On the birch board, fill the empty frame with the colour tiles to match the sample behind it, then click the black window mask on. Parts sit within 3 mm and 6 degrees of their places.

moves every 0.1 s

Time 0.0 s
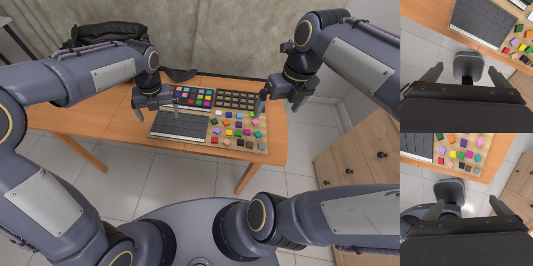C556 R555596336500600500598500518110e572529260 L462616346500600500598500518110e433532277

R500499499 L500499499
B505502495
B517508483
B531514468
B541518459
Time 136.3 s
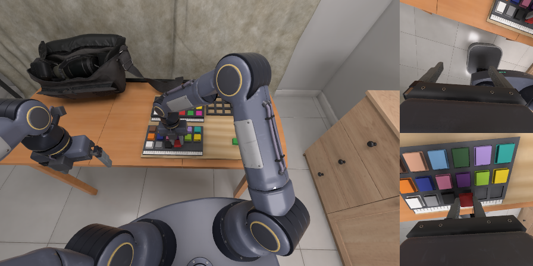C556 R473664348508599492600492500029e520554323 L417616298500600500598500518110e416534223

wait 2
R501499500
hold
R501503500e502503504
R501509499
R500511500
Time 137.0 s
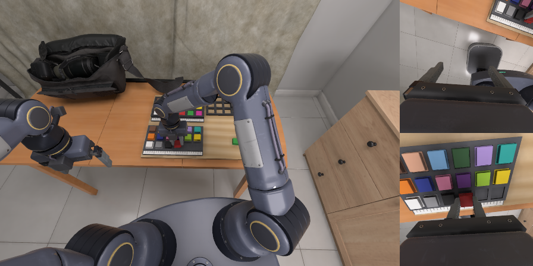C556 R473666348507599493600493500029e520555324 L416616298500600500598500518110e416534223

R499507501501500501500
R498503502503501503500
R500503500506501506500
R501502499507500507500
hold
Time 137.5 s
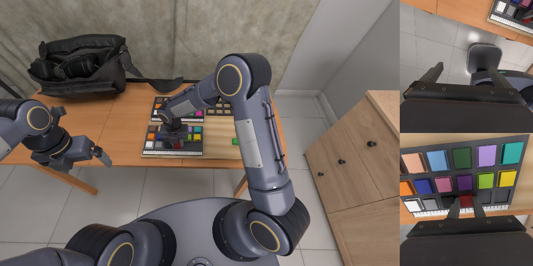C556 R472669348501600499600499499029e520554324 L416616298500600500598500518110e416534223

hold
hold
R500500499500500500510
R500500499500500500506
hold
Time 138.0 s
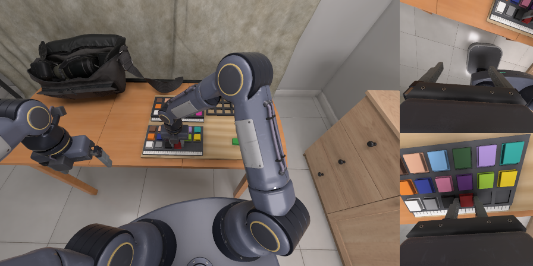C556 R472669348500600500600500499038e521554323 L416616298500600500598500518110e416534223

hold
R500499500
hold
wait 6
R502500499
hold
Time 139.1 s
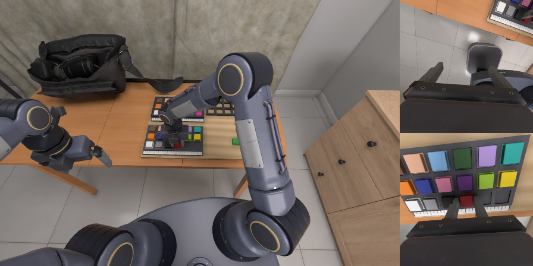C556 R472669348500600500600500499035e521554323 L416616298500600500598500518110e416534223

hold
hold
R502491500
R506483500500499500505
R515482500500492500500
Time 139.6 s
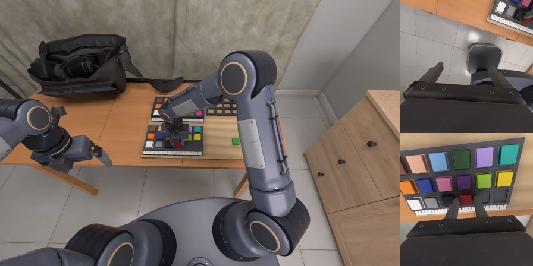C556 R473666348500600500600500500035e523552322 L417616298500600500598500518110e416534223

R526489501500485500500
R532494502500481500500
R532497502500481500500
R532498503500481500500
R532498503500481500500
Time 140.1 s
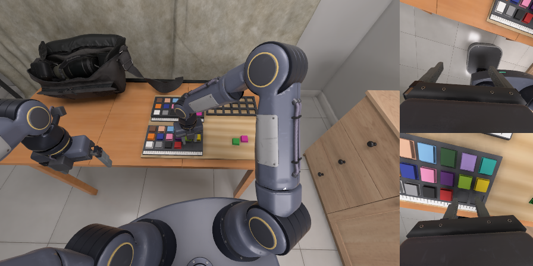C556 R488663350500600500595500530040e536549322 L416616298500600500598500518110e416534223

R532499502500482500500
R532500501500482500500
R533500502500481500500
R533499502500481500500
R533499503500481500500
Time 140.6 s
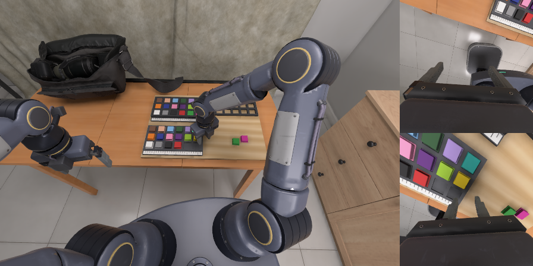C556 R504663351500600500580500560040e549547321 L416616298500600500598500518110e415534223

R532499502500481500500
R531500502500481500500
R532499502500481500500
R532500502500481500500
R533500502501481499500
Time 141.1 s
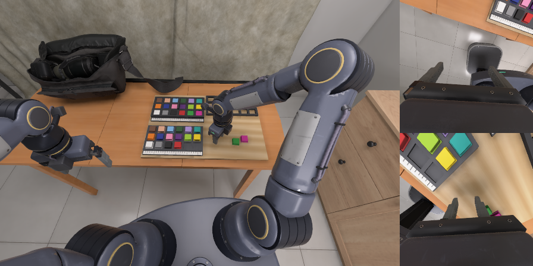C556 R520663353500600499556501583040e562547319 L416616298500600500598500518110e415534223

R532500502501481499500
R532500502500481500500e524503493
R531502502500481500500e524505494
R531504503500481500500
R524507502500481500500
